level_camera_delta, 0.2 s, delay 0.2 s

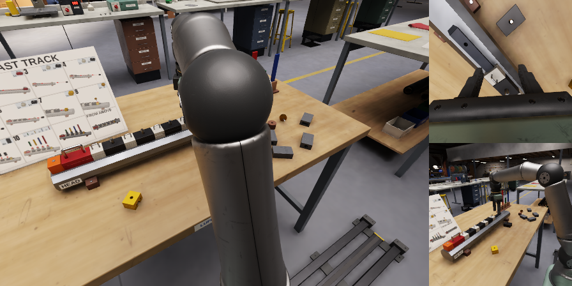R -69 351 553, -1 100 0, -4 -1 -100, 60. Base. Head -30 41. Camera 1331, 0 66 76, 100 0 0

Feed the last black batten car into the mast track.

R541516482500563499500
